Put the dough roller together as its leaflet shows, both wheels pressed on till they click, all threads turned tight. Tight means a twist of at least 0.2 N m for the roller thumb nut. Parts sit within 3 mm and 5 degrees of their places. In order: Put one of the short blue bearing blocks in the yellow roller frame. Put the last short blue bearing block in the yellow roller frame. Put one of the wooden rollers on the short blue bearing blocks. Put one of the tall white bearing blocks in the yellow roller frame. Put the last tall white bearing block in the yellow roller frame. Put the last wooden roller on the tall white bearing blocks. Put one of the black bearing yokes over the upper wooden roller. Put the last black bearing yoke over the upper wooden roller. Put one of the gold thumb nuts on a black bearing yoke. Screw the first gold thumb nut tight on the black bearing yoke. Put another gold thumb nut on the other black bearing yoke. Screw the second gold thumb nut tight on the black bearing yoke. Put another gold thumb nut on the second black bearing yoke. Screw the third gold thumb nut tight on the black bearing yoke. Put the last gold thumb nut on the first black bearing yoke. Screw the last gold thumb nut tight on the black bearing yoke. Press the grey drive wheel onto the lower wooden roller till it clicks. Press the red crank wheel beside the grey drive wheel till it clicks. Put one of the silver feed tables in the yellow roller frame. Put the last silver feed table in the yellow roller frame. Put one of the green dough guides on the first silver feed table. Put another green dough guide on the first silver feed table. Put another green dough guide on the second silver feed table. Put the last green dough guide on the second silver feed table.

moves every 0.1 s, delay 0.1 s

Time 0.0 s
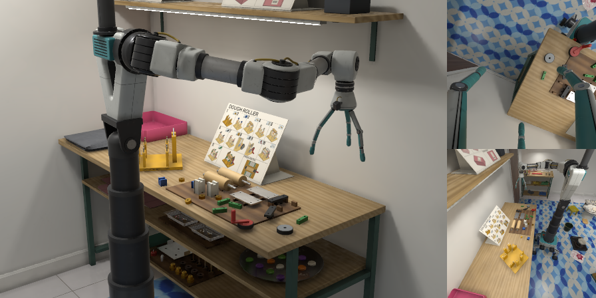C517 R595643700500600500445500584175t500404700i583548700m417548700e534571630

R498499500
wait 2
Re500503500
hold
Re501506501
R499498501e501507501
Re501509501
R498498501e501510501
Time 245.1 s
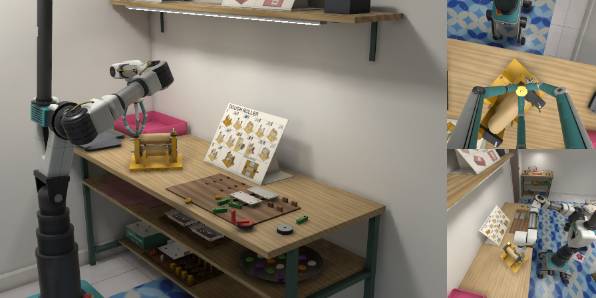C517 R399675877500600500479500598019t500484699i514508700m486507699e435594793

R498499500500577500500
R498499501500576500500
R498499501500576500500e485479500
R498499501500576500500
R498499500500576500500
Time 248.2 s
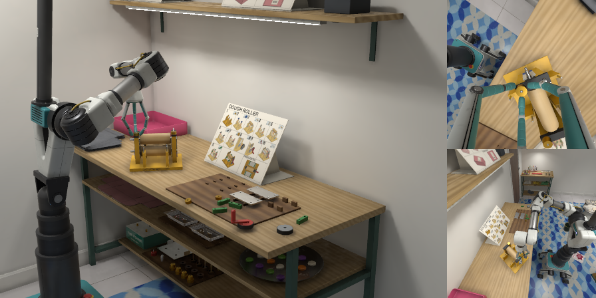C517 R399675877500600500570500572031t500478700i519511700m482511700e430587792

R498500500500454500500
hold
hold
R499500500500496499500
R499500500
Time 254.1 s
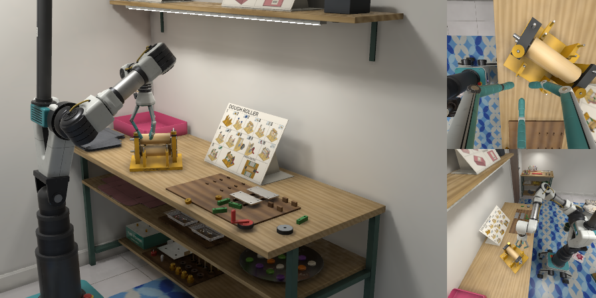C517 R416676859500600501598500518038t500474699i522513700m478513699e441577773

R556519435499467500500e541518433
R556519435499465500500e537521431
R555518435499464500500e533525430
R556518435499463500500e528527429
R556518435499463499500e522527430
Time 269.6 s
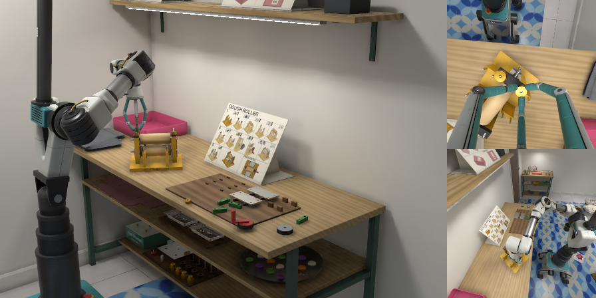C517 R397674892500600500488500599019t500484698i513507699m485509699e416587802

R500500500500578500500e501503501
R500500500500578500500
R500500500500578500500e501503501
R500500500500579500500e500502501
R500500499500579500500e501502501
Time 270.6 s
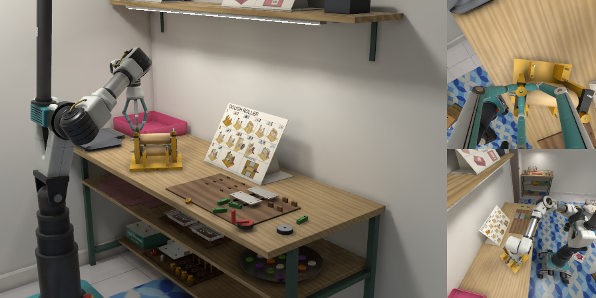C517 R397674892501600500591499459019t500484698i513507699m485508699e413584803

Rt500506499i490497497m511493496
hold
Rm512493495
hold
Rt500505499i492498498m509494497
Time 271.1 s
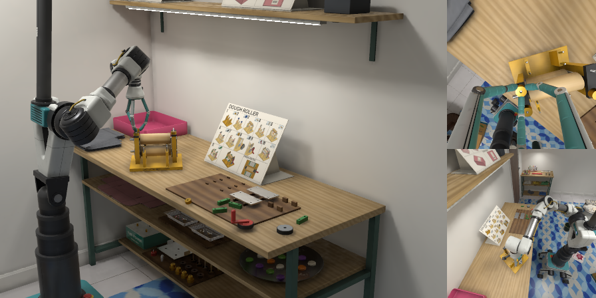C517 R398674892500600500576500435020t500483699i513508699m485508699e411583803

R499500499500499500500t500502499i497499499m503498499
R498500499500498500500t500499500i501500500m499500500
R498500499500496500500t500499500i501501500m499501500e499501501
R498500499500492500500t500498500i501501500m498501500e500502501
R498499499500483500500t500497500i502501500m498501500
R499499499500473500500i502501500m498501500
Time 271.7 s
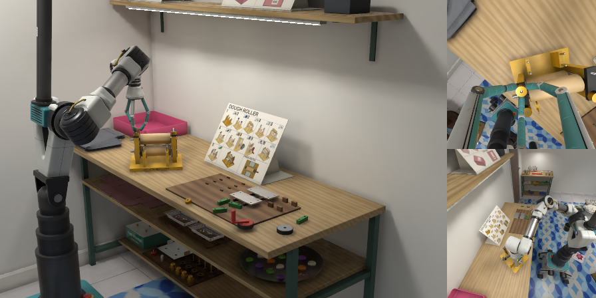C517 R397675892500600500580500440025t500481699i516509700m483510699e411583803

R500499499500456500500m499500500e512512500
R499500499500440500500t500499500i502501500
R499500499500429500500i502501500m500501500e515518502
R499500499500424500500
R499500499500422500500e515520501
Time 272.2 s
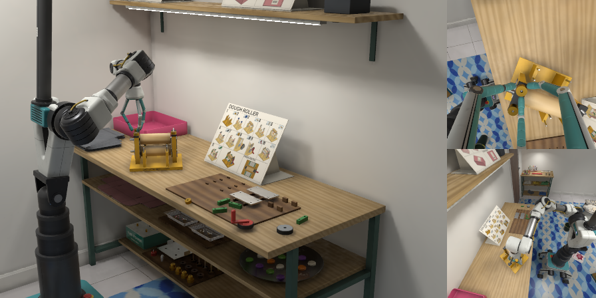C517 R397674892500600500600500505030t500479699i519510700m482511699e416587803

R499500499500421500500e512518502
R499500500500421500500
R500499500500421500500
R499499500500421500500e509519503
R499500499500420500500m499500501
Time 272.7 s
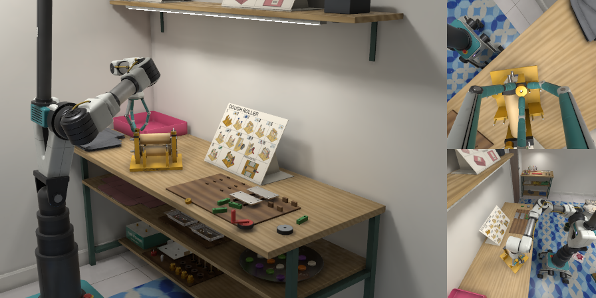C517 R397674892500600500544500590030t500479699i519511700m482511699e421594803

R499500499500420500500e507516502
R499500499500421500500
R500500499500421500500e504516504
R499500500500421500500
R499500499500421499500e503514503
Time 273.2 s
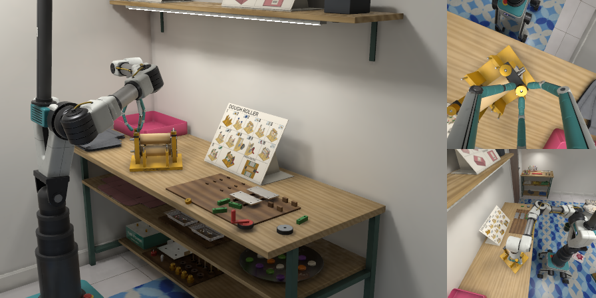C517 R397674892500600500442500581031t500479699i519511700m481511700e424600803

R499499500500421499500
R499500499500421499500e502513503
R499499500500420500500
R499500499500420500500e501510503
R499500499500420500500
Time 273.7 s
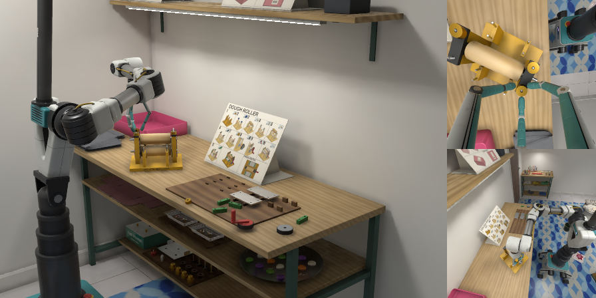C517 R397674892500600500401500487031t500479699i519511700m481511700e426606804

R499500499500421500500
R499500500500425500500e500509502
R499500500500445500500
R499500500500468500500
hold
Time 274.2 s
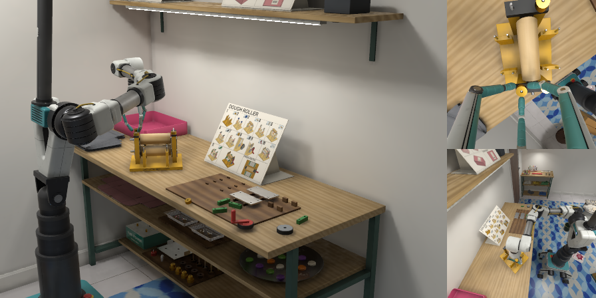C517 R397675892500600500453499412031t500479699i519511700m481511700e426609804

hold
hold
hold
Rt500502501i497499500m503498500
R499500499501502500500t500504501i495498500m505497500
R499500499500504500500t500505500i495498500m505497500
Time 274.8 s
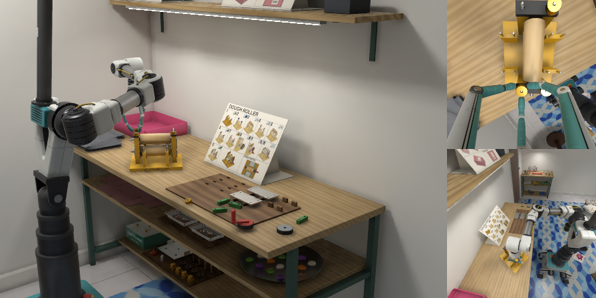C517 R397675892500600500459499409028t500480700i518510700m482510700e426609804

R499500499500505500500t500506500i495497500m505497500
R499500500500509500500t500502499i495497499m501499499
R499500500500516499500t500505498i495497498m506496497
R499500499500534499500t500511496i488493495m513492495
R499500500500552500500t500512496i486493494m515491494e498494500
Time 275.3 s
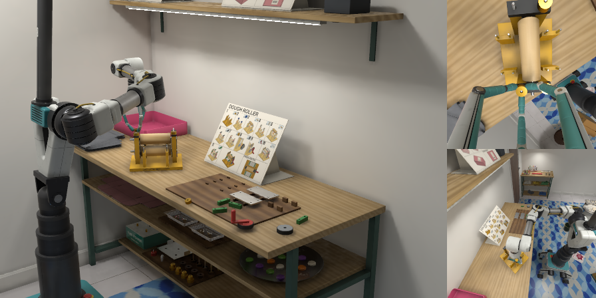C517 R397675892500600500448500415021t500483700i515508700m485509700e427609804

R499500499500565500500m514490495
R499499499500572500500i485495495
R499499499500575500500e498492499
R499499500500576500500
R499499500500576500500t500512496i483494494m515488494e496488499
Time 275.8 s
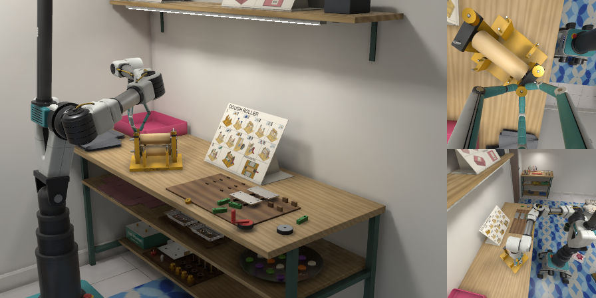C517 R397675892500600500401500487020t500484699i514507699m486509699e426607804

R499499500500576500500t500510497i484495495m513489495
R499499500500576500500t500512496i482494494m514488494e494486500
R499499500500576500500t500513496i480493493m516487493
R499499500500576500500t500515495i478493492m518486492
R499500500500577500500e494489500
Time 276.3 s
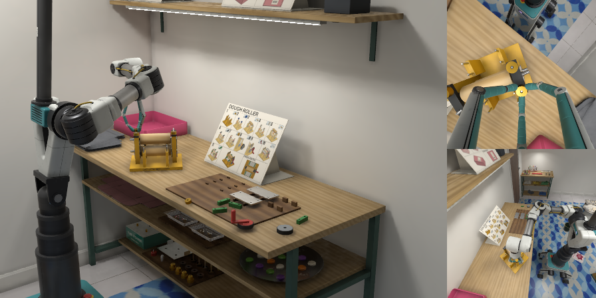C517 R397675891500600500437500578019t500484699i514507699m486509699e425602803

R499500500500577500500t500514496i480494493m516487493
R499499500500577500500t500515495i479493492m518486492e492485500
R499499500500576500500
R500499500500576500500e491485500
R500499500500576499500i479493492
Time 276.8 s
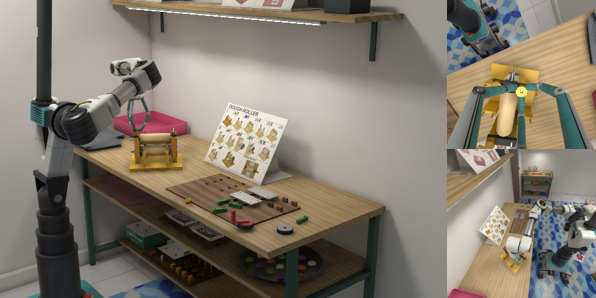C517 R397675892500600500535500594019t500484699i513507699m486508699e422597803

R500499499500576499500e488484501
R500499499500576500500
R500500499500576500500e486483500
R500499499500577500500
R499499499500577500500
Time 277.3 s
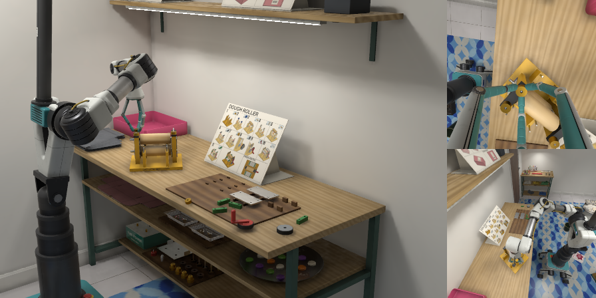C517 R397675892500600500598500518019t500484699i513507699m486508699e418590803

R499500499500576500500e483484500
R499500499500572500500
R499499499500553500500
R499499499500531499500t500513496i480495493m517487493
Rt500510497i484497495m513489495
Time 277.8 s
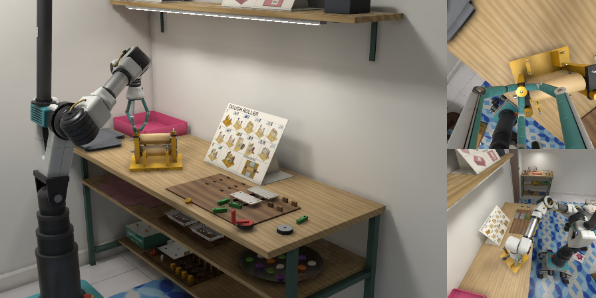C517 R397675892500600500574500433019t500484699i513508699m486508699e412584803

R499499498500505500500
Rm514489494
Ri484495494m515489494
Rt500509497i487496495m512491495
R499499498500499500500t500503499i496499499m504497499
R499499498500497500500t500499500i500501500m499500500
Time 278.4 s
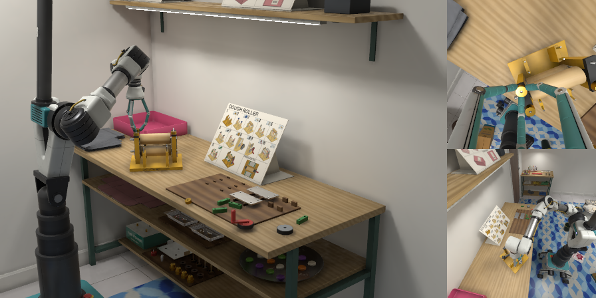C517 R397675892500600500569500427020t500484699i513508699m485508700e411583803

R499499499500495500500t500499500i501501500m499501500
R499499499500492500500t500499500i501501500m498501500
R499499499500483500500t500498500i501501500m498501500
R499499499500472500500t500497500i502502500m497501500e506508502
R499500499500455500500m498501500
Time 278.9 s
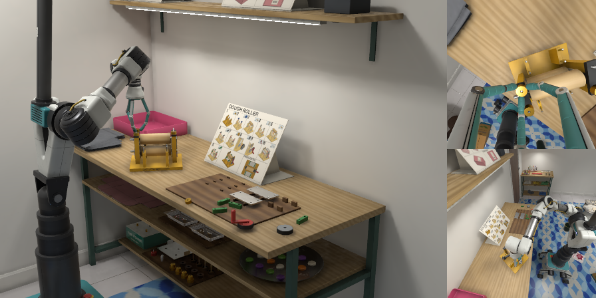C517 R397675892500600500575500434025t500481699i516510700m483509700e412584803

R499500499500439500500i502501500e512514501
R499500499501428500500i502500500
R500499499501422500500
R500499500501420500500e515519501
R500500500500419500500
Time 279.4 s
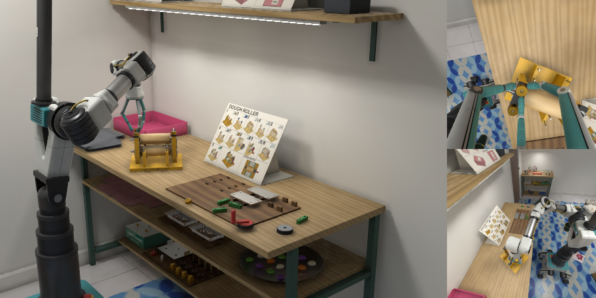C517 R397675892500600500600500506030t500479699i519511700m481510700e417589802

R499500500500419500500
R499500499500419500500e511520502
R499499499500419500500
R499499499500419500500e507516501
R498500499500419500500
